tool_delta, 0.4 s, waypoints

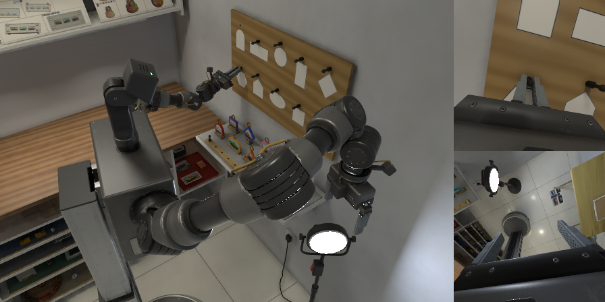R 271 691 592, 0 100 0, 37 0 -93, 110. L 31 830 1657, 79 -30 53, 56 0 -83, 13. Base. Camera 1209, -2 63 77, 100 3 0

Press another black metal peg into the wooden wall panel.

R500500500 L500500499500500500517 B500500500
